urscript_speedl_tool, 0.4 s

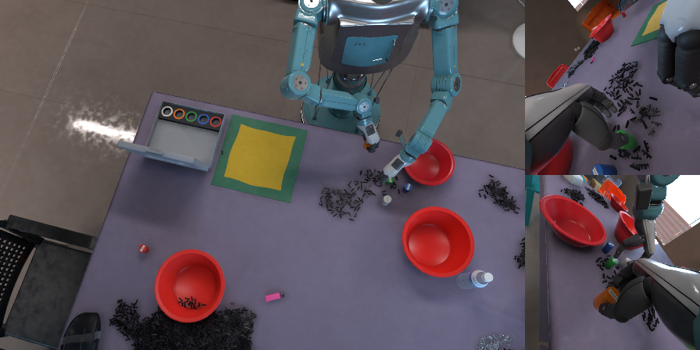R 365 1702 688, 0 100 0, 44 0 -90, 25, tips 15 26 124, 21 67 125, 4 66 125. L 432 1712 550, -1 100 0, 71 0 71, 45, tips 15 -17 125, 22 -77 126, 4 -78 125. Base. Camera 1800, -5 95 31, 100 5 0

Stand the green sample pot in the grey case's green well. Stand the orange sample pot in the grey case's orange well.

speedl(in_tool([-0.098, -0.068, -0.091, -0.01, 0.00, 0.17]), a=5) # right
rq_move(228) # right
set_thumb([0.000, 0.000, 0.000]) # right
set_index([0.000, 0.000, 0.000]) # right
set_middle([0.000, 0.000, 0.000]) # right
speedl(in_tool([-0.014, 0.004, -0.001, 0.00, 0.00, -0.30]), a=5) # left
rq_move(91) # left
set_thumb([0.000, 0.003, 0.000]) # left
set_index([0.000, -0.005, 0.000]) # left
set_middle([0.000, 0.000, 0.000]) # left
set_base([0.000, 0.000, 0.000])
